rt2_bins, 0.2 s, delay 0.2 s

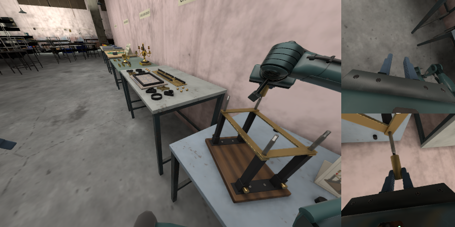R 482 -465 342, 55 -65 -53, 77 64 0, 20. L 406 398 258, 40 -14 -90, -33 -94 0, 31. Base. Head -10 34. Camera 117 -16 502, 82 -14 -56, -17 -98 0

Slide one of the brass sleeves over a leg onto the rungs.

0 128 128 121 128 128 128 255 128 128 128 128 128 128 183 128 128 128 128 128
